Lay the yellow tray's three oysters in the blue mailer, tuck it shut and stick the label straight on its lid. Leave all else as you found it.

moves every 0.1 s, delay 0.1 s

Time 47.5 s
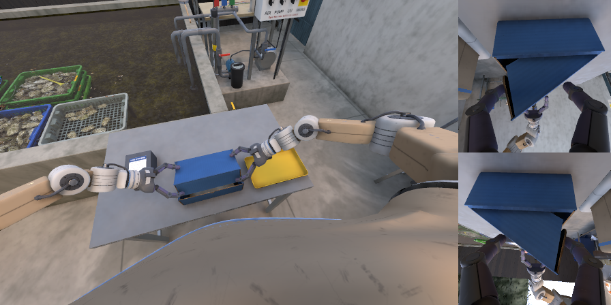C559 R501642323427567487521504402097t500443646i500556647e595568306 L444641308570567525471495596097t500557646i500444647e371568247

hold
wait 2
Ri500497500
L500499500i500501501
hold
hold
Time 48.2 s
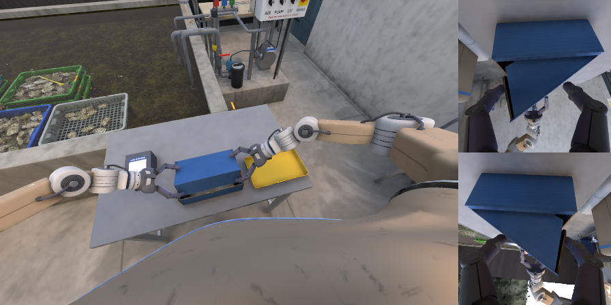C559 R501642323427567488521505402097t500443646i500557647e595568306 L444642308570567526471494595098t500557646i500443646e371568247

hold
R500501500502500501500 L501501499502500501500i500503500
R500503499504500501500 L501503499504500502500
R501505498505500501500 L501506498505499502500
R501506496506500501500 L501506497505499502500
R501506495505500501500 L501506495505500502500
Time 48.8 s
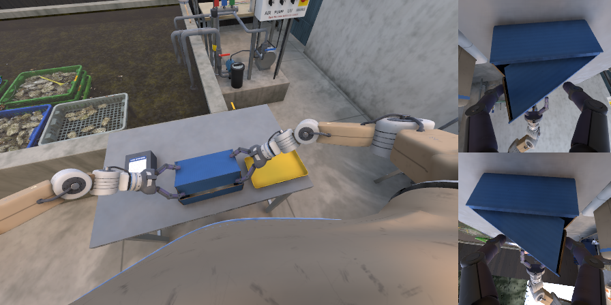C559 R501644323426567490521510403098t500443646i500557646e595569305 L444644308569567528470490595098t500557646i500442646e371569246

R501506495503500500500 L501505494
R502505494i500497501 L501505494
R502505493499501499500t500498500i500499501 L502505494498500500500t500502500i500501501
R502504491493500498500i500500501 L503503491493500498500i500500501
R503502489488500498500 L503502489489500497500
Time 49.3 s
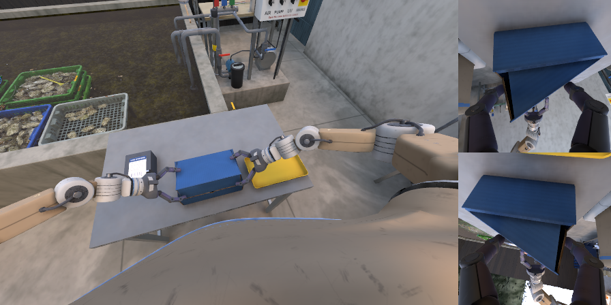C559 R501647321426567494521514403101t500440646i500557647e597571303 L445647306568567531471486595101t500560646i500442647e371571244

R502501490485500498500t500502501i500502500 L503501491487500495500i500499500
R502501491484500498500t500504501 L502501492485500494500t500497500i500498499
R501501495484500498500t500505501i500502499 L502501495485500494500t500496500
R501501498485500498500t500505501 L501501498486500494500t500496500
R500501499487500498500t500505501 L500500500488500494500
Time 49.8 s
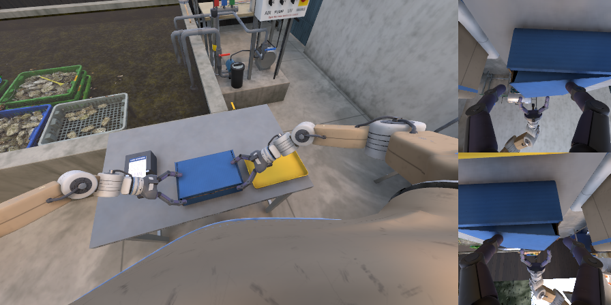C559 R502648317428566478521490403104t500438646i500558647e592571306 L446648302573566516470510595103t500561646i500441647e373570248

R500500499490500499500 L500499500491500496500
Rt500504500 L500499500495500498500
R500500498497499500500
Lt500501500
hold
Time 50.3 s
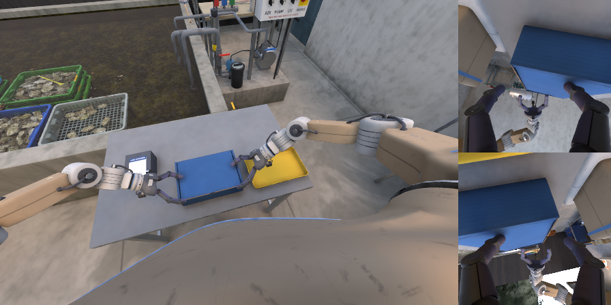C559 R502648317428563469521477405101t500441646i500559646e588571308 L446648302577563508471524593101t500558646i500441646e376571252

R501499498499500499500 L500499498t500501501
R503492498t500501500 L498491498
R505483500t500506500i500493500 L495483497t500494500i500507500
R506474506502502500500t500510500i500487500 L491477498499498498500t500488500i500513500
R505471511504504499500t500510500i500487500 L488478497497496496500i500513500
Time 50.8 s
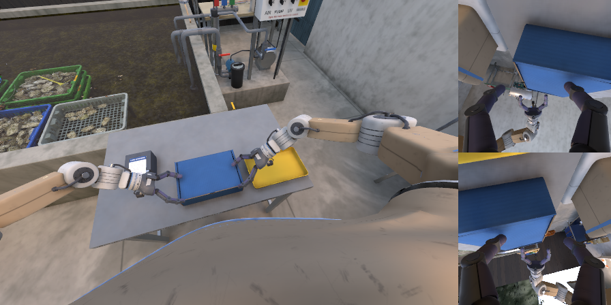C559 R503645317429563468521476405097t500444646i500558646e589569308 L445645301577563508471524593099t500558646i500442646e375569251

R501471519508508499500t500507500i500487500 L487485497495492494500t500493500i500513500
R496474525511512499500t500504500i500488500 L486492497493489492500t500496500i500513500
R494476528512514498500t500504500i500488500 L485496498492487490500t500496499i500512500
R494476529513514498500t500506500i500488500 L484497498492486489500t500494500i500512500
R495478526512512498500t500507500i500488500 L484497498492486490500t500492500i500512500
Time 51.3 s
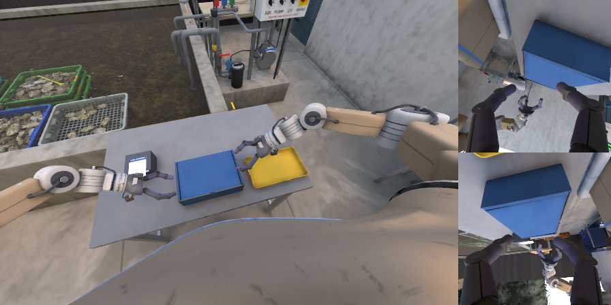C559 R503632328427568489505489401066t500456646i500538646e598564307 L438638301582555514461537584066t500545646i500462646e369568244

R496483521509510499500t500511500i500488500 L485497498492486490500t500489500i500512500
R497489513506507500500t500512500i500489500 L484497499491485490500t500488500i500511500
Rt500512500i500495500 L485497498491486490500t500488500i500505500
Rt500512500i500496500 L485497498492486490500t500488500i500504500
R501499499t500502499i500495499 L486497498492486490500t500498499i500505499
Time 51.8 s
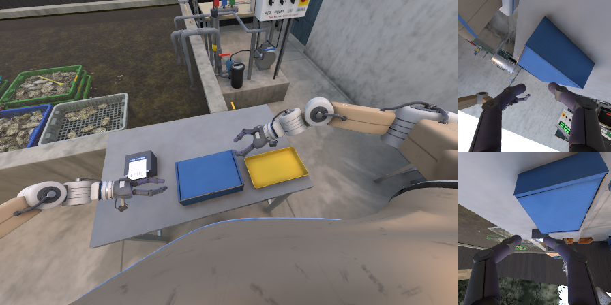C559 R501625338429569509490503401035t500471646i500522646e600562307 L430637301586543528450557565035t500530646i500478646e368570235

Rt500504500i500498500 L485497498492486490500t500492497i500516495
Rt500503499i500497499 L485497498492486490500t500497499i500503499
Rt500507499i500493498 L486497498492486490500t500490498i500509497
Rt500501500i500499500 L486497498492486490500t500502501i500495502
Rt500502499i500496499 L486496498492486490500t500501502i500493503
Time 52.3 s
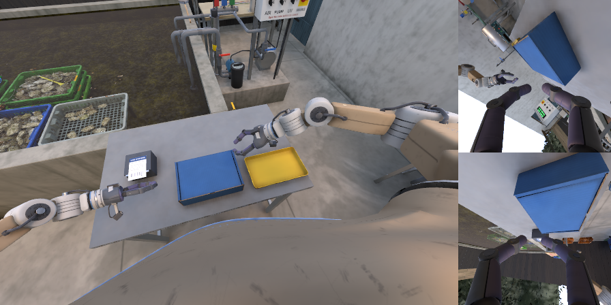C559 R501625338429569509490503401021t500480645i500517645e600563307 L422636301583534544448574543016t500519644i500487644e367573225

Rt500499501i500505502 L486496498492486490500t500503502
Ri500504501 L486496498492485489500i500495501
L486497498492485489500
L487497498492486490500
L486498498491486490500
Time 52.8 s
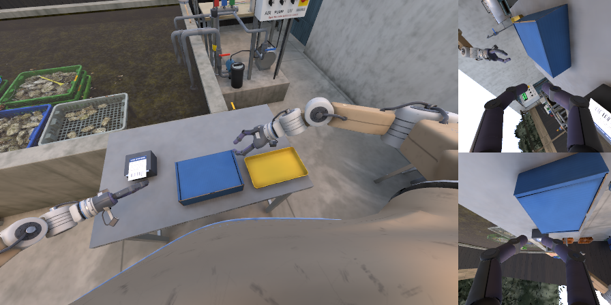C559 R501625338429569509490503401023t500480646i500519646e600563307 L414635301576527559455587518024t500521646i500480646e368575215

L487500498492486490500
L487502498492486490500
L488503498492486490500
L488504498492486491500
L489506498492486490500
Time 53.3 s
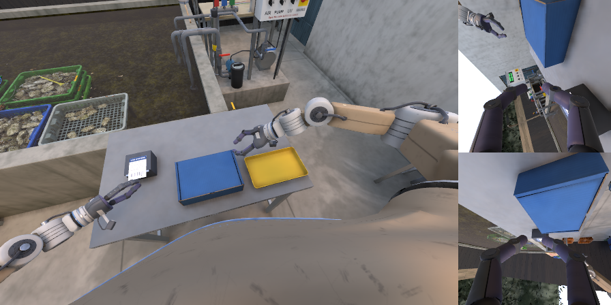C559 R501625338429569509490503401024t500480646i500520646e600563307 L406635301564524573470595495024t500521646i500480646e370577207

L489508498492486490500
L489510498491486490500
L489510499492486490500
L490511499492486491500
L490511498492486491500
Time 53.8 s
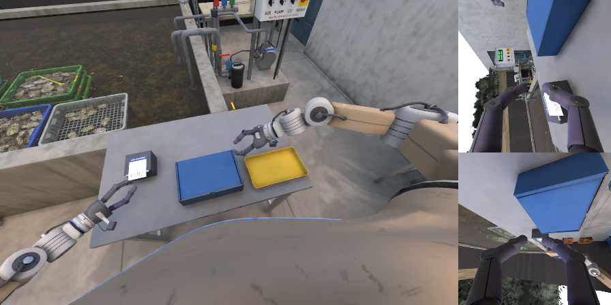C559 R501625338429569509490503401024t500480646i500520646e599563307 L400640300549526583491596475024t500521646i500480646e375580201

L491509498493488492500
L494506499495491494500
L497503500497494496500
L498501499498497498500
L499500499
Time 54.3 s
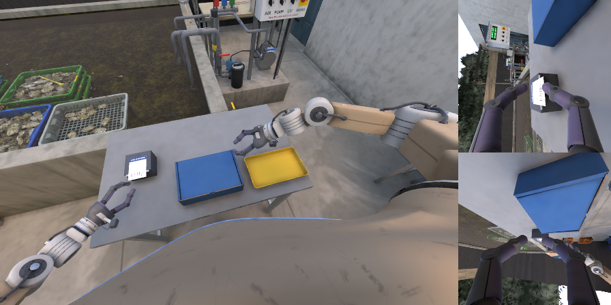C559 R501625338429569509490503401024t500480646i500520646e599563307 L395645300537530588509593465024t500521646i500480646e379583197

hold
hold
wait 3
R501499500 L501498499
hold
L501498499
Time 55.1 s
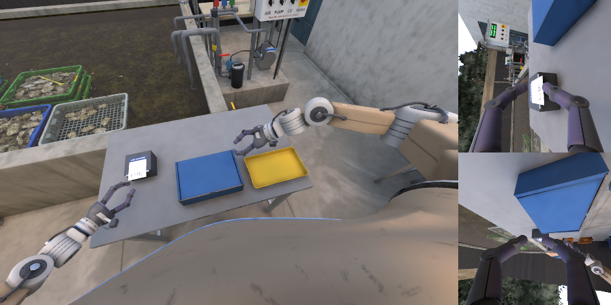C559 R501625338429569509490503401024t500480646i500520646e599563307 L395645300536531588509593464024t500521646i500480646e379583197

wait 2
L499508505504500501500
L498517512508500502500
L497523518510500503500t500496499i500506499
L496523520510500503500t500499500i500501500
L496515521507500502500t500495499i500507498
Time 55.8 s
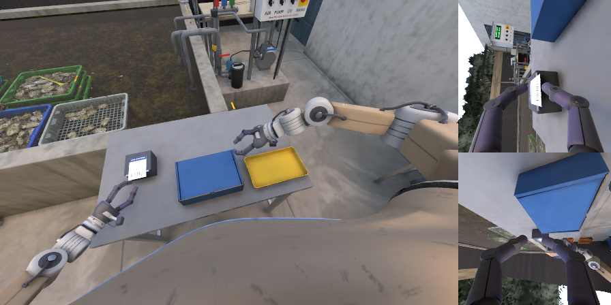C559 R501625338429569509490503401024t500480646i500520646e599563307 L394652305536523590507596473023t500520646i500481646e384589206

L496507520504500501500t500501500i500499500
L496503516t500500501i500499501
L496501511
L498500506
hold
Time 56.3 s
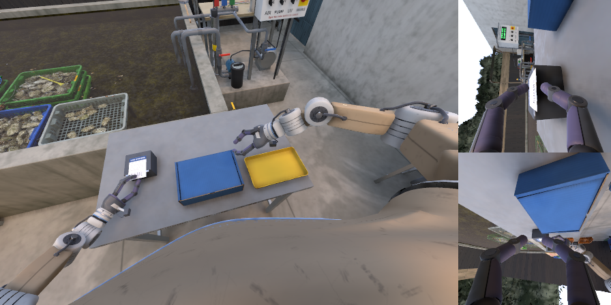C559 R501625338429569509490503401024t500480646i500520646e599563307 L392656314536517592506598480020t500518646i500482647e388593221

hold
Lt500494500i500505500
hold
Lt500494500i500506500
Lt500494500i500506500
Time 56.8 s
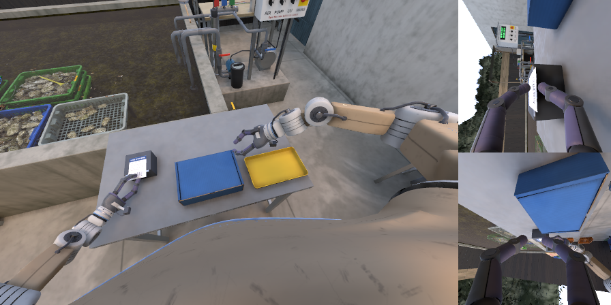C559 R501625338429569509490503401024t500480646i500520646e599563307 L392656315536517592506598480011t500513646i500486647e388593222

Lt500494500i500506500
Lt500494500i500506500
Li500506500
Lt500494497i500509496
Lt500486492i500521488
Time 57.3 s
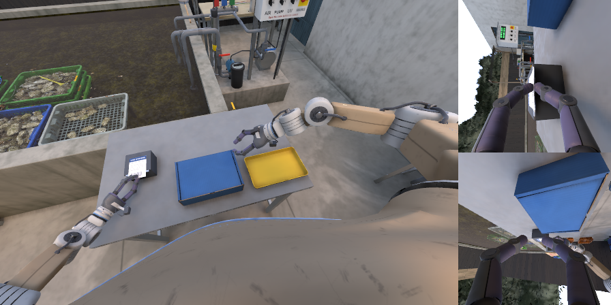C559 R501625338429569509490503401024t500480646i500520646e599563307 L392656315536517592506598480000t500507647i500492648e388593222

Lt500478487i500531480
Lt500478487i500531480
Li500531480
hold
L500495498
L500488499
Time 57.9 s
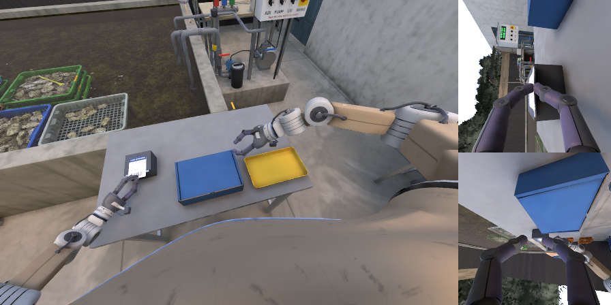C559 R501625338429569509490503401024t500480646i500520646e599563307 L392656315536517592506598480000t500504645i500493646e388593222

L500478501
L500468502
L504459502499500500500
L510452500498500500500
L520454497498500499500
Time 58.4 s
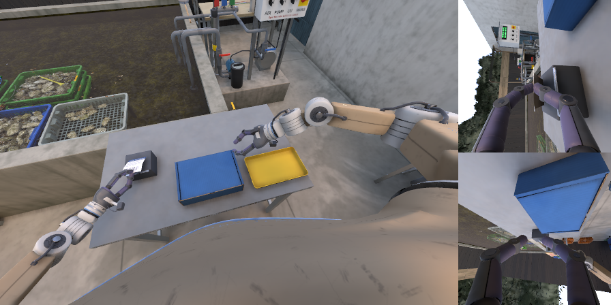C559 R501625338429569509490503401024t500480646i500520646e600563307 L393642316536519592506597478000t500504645i500494646e383589212

L530463497497500499500
L540476498496500499500
L549487498496500498500
L554493498496500498500
L556495498495501498500
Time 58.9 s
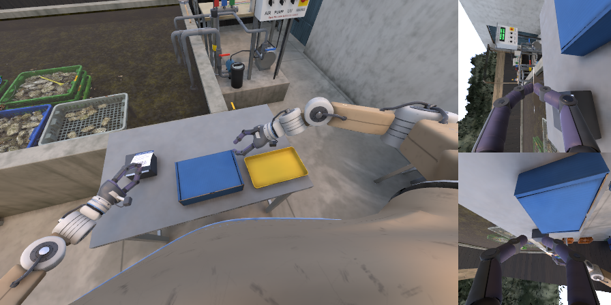C559 R501625338429569509490503401024t500480646i500520646e599563307 L411629315535525590508595471000t500504645i500494646e382587201

L555495498495501498500e517512503
L556496498494501498500
L554496498494500499500
L554496498495500499500
L554497498495500498500
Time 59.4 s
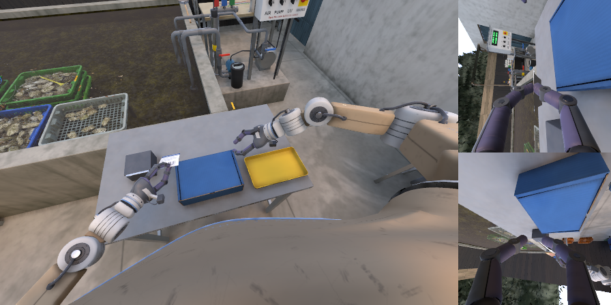C559 R501626338429569509490503401024t500480646i500520646e599563307 L439628315536533587510592461000t500504645i500494646e392594201

L554497498494500498500
L551498498495500499500
L546501499495500499500
L537503499496500499500
L527503499
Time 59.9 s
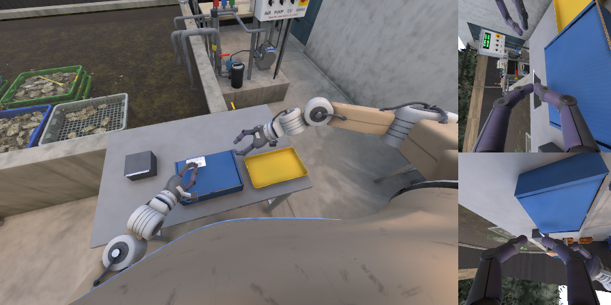C559 R501626338429569509490503401024t500480646i500520646e599563307 L464628314537539584512588453000t500504645i500494646e411601204

L518502498499500500500
L510501498499500500500
L505500498
hold
hold
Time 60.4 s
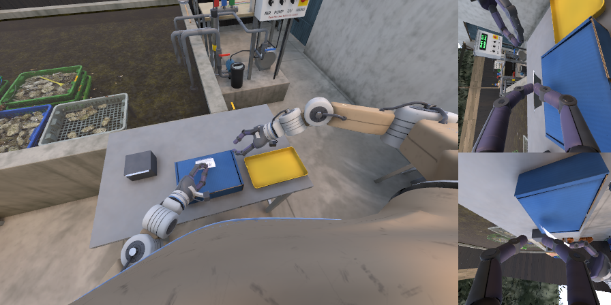C559 R501626338428569509490503401024t500480646i500520646e599563307 L472630314537541583512587452000t500504645i500494646e419603205

L499499499
hold
hold
hold
L498499499
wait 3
R491507495500498499500 L500504498
R482517492500496499500 L500509497500501500500
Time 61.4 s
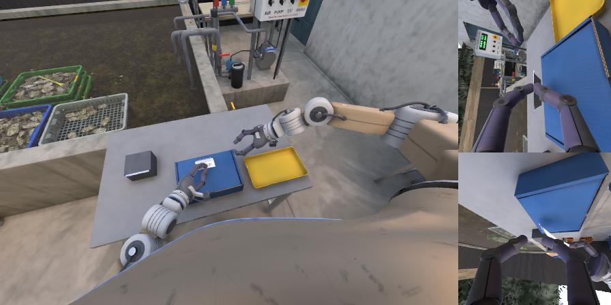C559 R501626338428569509490503401024t500480646i500520646e599563307 L471630314537541583512587452000t500504645i500494646e419603205

R474524489499496500500 L500515497499501499500
R469527487499497500500 L500518496498501499500
R466527485497500500500 L501520495496501499500
R464526483496501500500 L502521493493501498500
R465524484496500500500 L501520493490500497500
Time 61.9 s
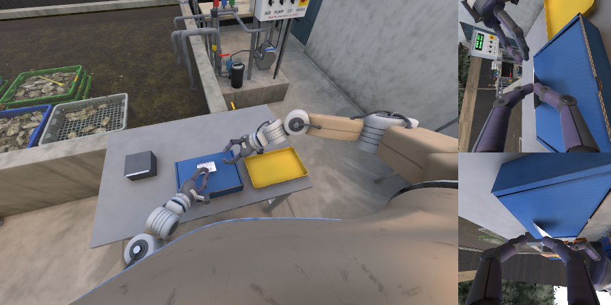C559 R488638333428570504495500400024t500480646i500520646e586571309 L472638313539543581513585449000t500504645i500494646e418603205

R467523485497496500500 L501518494487500497500
R475522488500493500500 L500514496488500498500
R485518492504492500500 L500508497492500498500
R494514495506493500500 L501503498
R498509497506495500500 L501500498t500485492i500524487
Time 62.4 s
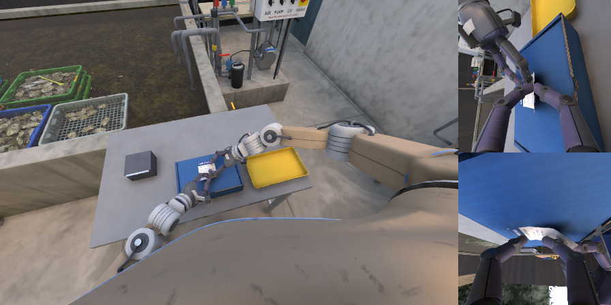C559 R474650327428569496503498400023t500480646i500520646e571578308 L473647311541555573516574435000t500504645i500494646e419603208

R501506498i500501501 L501496498t500495497i500509496
L501493499t500501500i500499500
Ri500502502 L501491499t500503500i500497500
L502489498t500504500i500494500
Rt500499500i500502503 L502489498t500507499i500493500
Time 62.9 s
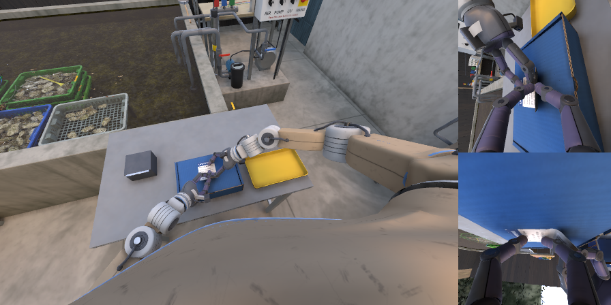C559 R473651326428569496508503400022t500480646i500519645e570578308 L472647311541556572517573434000t500508647i500493646e418603209

Ri500503503 L503490497t500505498
Rt500501500i500503502 L503491496
Rt500504499i500497500 L503492495t500498497
Rt500505499i500495499 L503493495t500495497
L503494494t500493497
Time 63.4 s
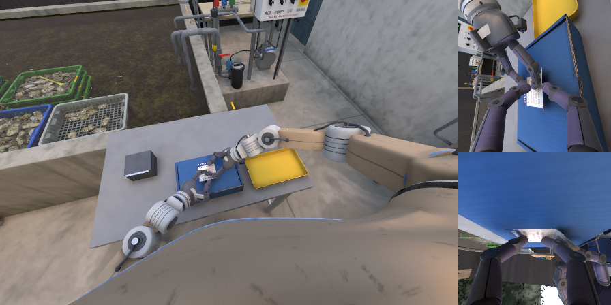C559 R473651326428569496508502400022t500481646i500520645e570578308 L472644311541556572516573434019t500521647i500486646e418603208

L503494494t500492497
Ri500496500 L503494495t500491497
Rt500499500i500498500 L500495496t500496499
Rt500498500i500500501 Lt500500501
Rt500498501 Lt500502502
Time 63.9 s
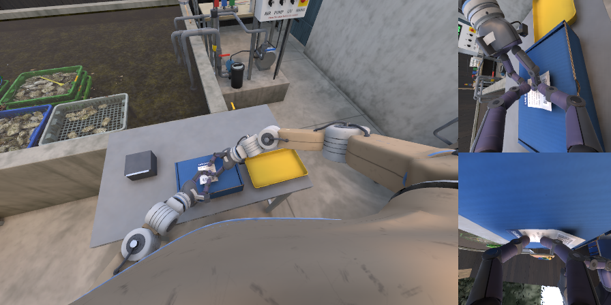C559 R473651327428569497508503400016t500484645i500517644e569578309 L473642310541555572516573434010t500513644i500486646e418603208

Ri500501502 L500499500
Ri500500501
Ri500501501
Rt500497501
Ri500502501
L501499499
Ri500502502
Rt500496501
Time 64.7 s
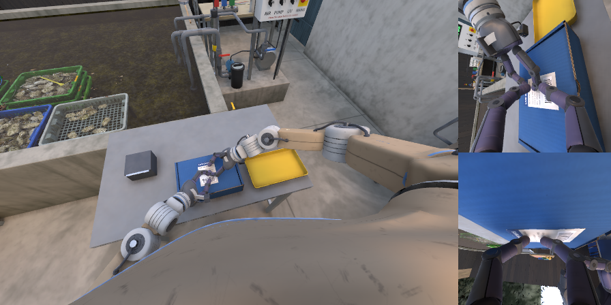C559 R473651327428569496508503400017t500484645i500517645e569578309 L473642310541556572516573434013t500515646i500486646e418603208

hold
Ri500503502
L500499500
L498497497500501500500
R502504499499502498500 L496495492500502501500
R502504495498502498500 L488493487500504502500t500512500i500488500
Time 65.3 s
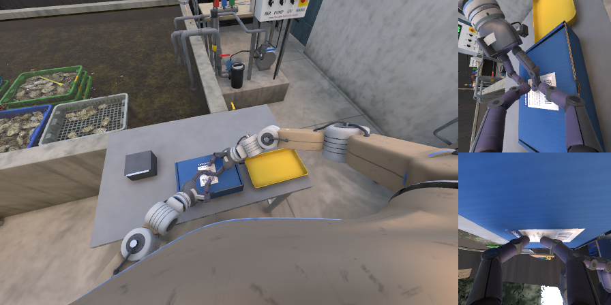C559 R473651327428569496508503400017t500483645i500517645e569578309 L473642310542556572516573434013t500515646i500486646e417603208

R503503489499502499500 L477489485501508502500t500524500i500476500
R504502483501501499500 L465487485501511503500
R505502478502500499500i500502501 L456486486501514504500i500486500
R505502478502499499500t500503499i500501500 L455488489501513504500
R505502482502499499500 L461490492501511504500
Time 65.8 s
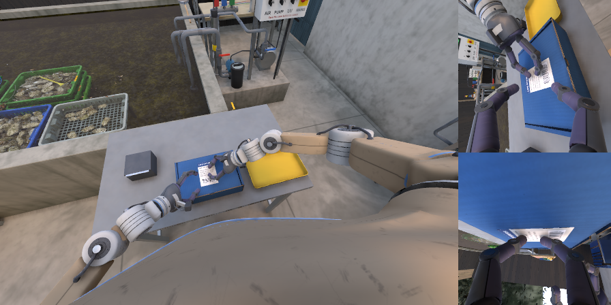C559 R474651321428569498506504400022t500479646i500517646e573580306 L460637303549557566503575434057t500538646i500464647e400598206

R504501488502499500500t500502500 L475494495500508502500
Rt500502500 L489496498
Ri500502501
Rt500501500 L501499499
Ri500503501
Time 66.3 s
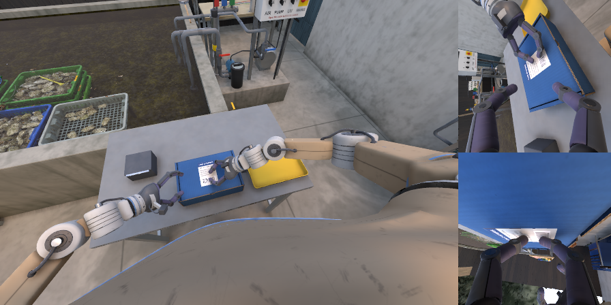C559 R475651317428569500507507400017t500481645i500515644e576581304 L449635301554559560493575434060t500539646i500462647e387592208

R504494498t500498501i500505502 L499499499t500503500i500497500
R508483499t500491501i500513503 L495498500500502501500
R519473502499503500500t500482501i500519502 L491496500499504501500i500497500
R535473505499506500500t500482500i500519500 L489496500499505500500
R548475506499507500500 L488495500499505500500
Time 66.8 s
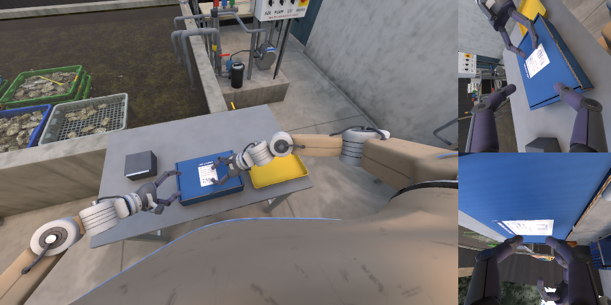C559 R480645317428570501505506400044t500469647i500529647e581578305 L446634301556559558490574434065t500541646i500460647e384590209

R554476506499507500500e549475492 L488495499499505501500
R555476506498507500500 L487495499499505501500
R553477507498507501500i500501500 L487496499498505500500
R547479506499507501500 L487496500498505500500
R538483505499506500500 L490496500499504500500
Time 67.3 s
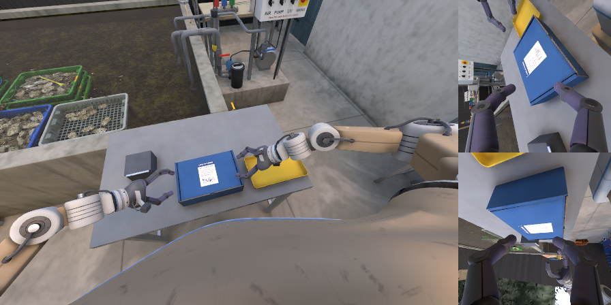C559 R507633321429570509491504400062t500461646i500539646e605566300 L439633301560561552484573433066t500542646i500459647e378586213

R525489502 L493497499
R511494501500501500500 L497498499500501500500
hold
R500499499
hold
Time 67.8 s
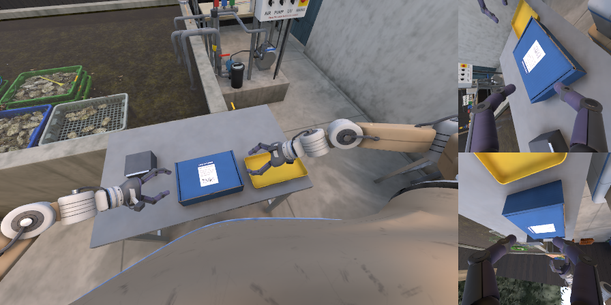C559 R515630323429570512487503401062t500461646i500539646e614560295 L437632301562561549482572433066t500542646i500459647e376584215

hold
hold
L501499498
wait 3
R487503499500498500500
R472509499500496500500
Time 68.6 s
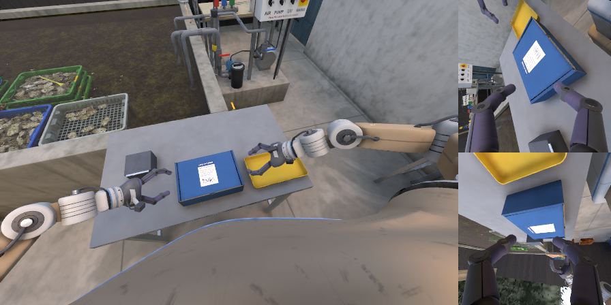C559 R515630323429570512487503401062t500461646i500539646e613560295 L437632301562561549482572433066t500542646i500459647e376584215

R458514500501493500500
R452515500501492500500
R449515499501492500500
R448517499501492500500
R450520498501492499500
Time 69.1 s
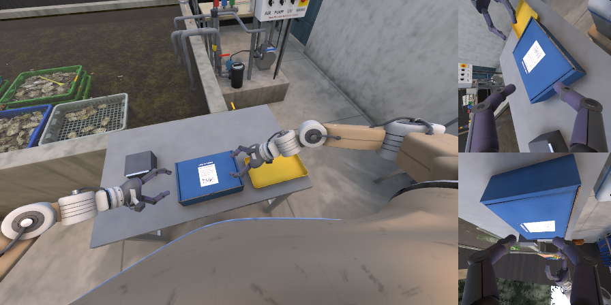C559 R495637323428569504498504400062t500461646i500539646e596570304 L437632301562561549482572433066t500542646i500459647e376584215

R453522498501493500500e448514512
R461524497501495500500
R469524497501496500500
R483518497
R493513498
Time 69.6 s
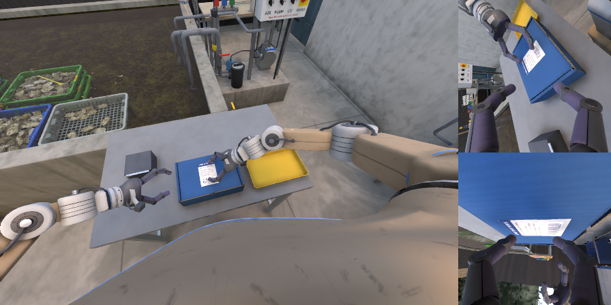C559 R473649322428570496510505401062t500461646i500539646e572578308 L437632301562561549482572433066t500542646i500459647e376584214

R500506499501500500500
hold
hold
R504493500i500501502
R509482500501502499500
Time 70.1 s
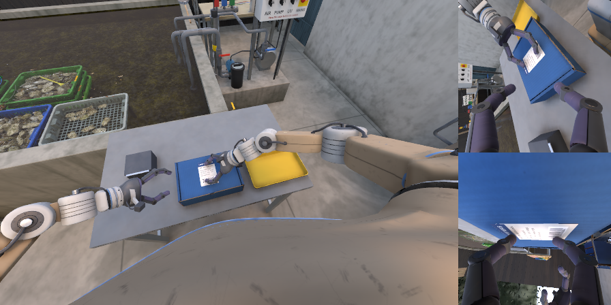C559 R470651322428569495511505401061t500461646i500538645e569579308 L437632301562561549482572433066t500542646i500459647e376584215

R521475500501504500500
R535477500500505500500i500499500
R544479501500506500500
R546481501499507500500
R546482502499507501500
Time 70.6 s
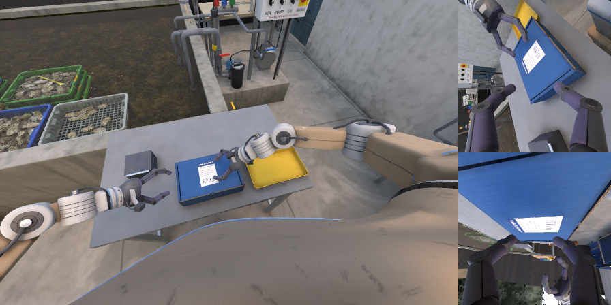C559 R483642322429570501504505400062t500461646i500539647e584574307 L437632301562561549482572433066t500542646i500459647e376584214

R545482501499507501500
R545481502499507500500
R544482501499506500500
R537485501499505501500
R528489500500504501500
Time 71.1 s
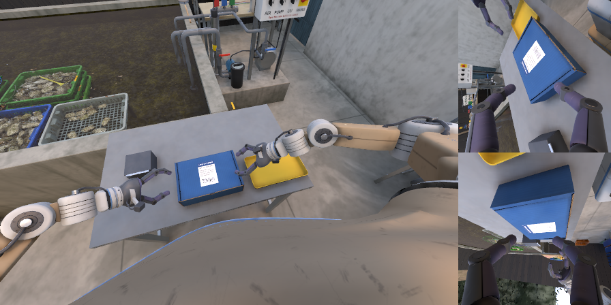C559 R506633323429570509491504400062t500461646i500539647e606565300 L437632301562561549482572433066t500542646i500459647e376584215

R515493499500502500500
hold
hold
hold
hold
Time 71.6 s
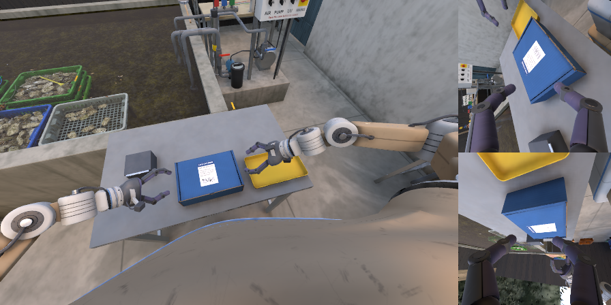C559 R513630324429570511488503401062t500461646i500539647e612561297 L437632301562561549482572433066t500542646i500459647e376584215

R500499499
hold
hold
hold
hold
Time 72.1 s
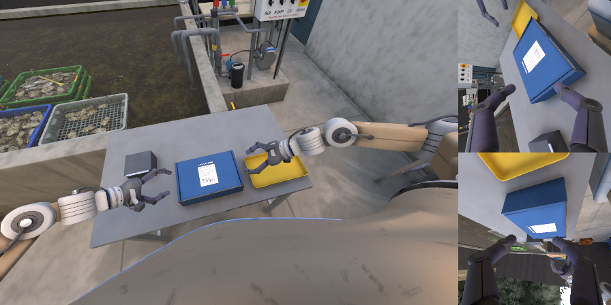C559 R513630324429570511488503401062t500461646i500539647e612561297 L437632301562561549482572433066t500542646i500459647e376584215

hold
hold
hold
hold
hold
